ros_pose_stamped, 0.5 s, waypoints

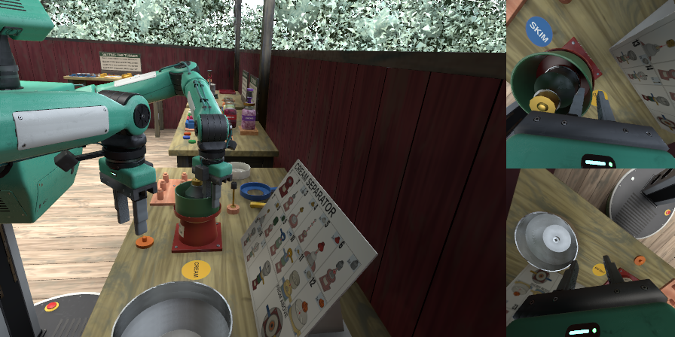R 387 -274 220, 0 0 -100, -70 71 0, 48. L 540 -45 142, 0 1 -100, 66 -75 0, 24. Base. Camera 532 -791 537, 15 92 -37, 99 -13 6
right_pose: {position: {x: 0.3875, y: -0.2741, z: 0.2203}, orientation: {x: 0.378, y: -0.926, z: 0.002, w: 0.002}}
right_gripper: {position: 0.0484}
left_pose: {position: {x: 0.5398, y: -0.0446, z: 0.1421}, orientation: {x: -0.936, y: -0.352, z: -0.001, w: 0.002}}
left_gripper: {position: 0.0243}
base: {forward: 0.0000, left: 0.0000, turn_left: 0.000}

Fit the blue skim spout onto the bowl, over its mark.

right_pose: {position: {x: 0.3874, y: -0.2740, z: 0.2204}, orientation: {x: 0.378, y: -0.926, z: 0.002, w: 0.002}}
left_pose: {position: {x: 0.5478, y: -0.0308, z: 0.1806}, orientation: {x: -0.937, y: -0.348, z: -0.001, w: 0.003}}
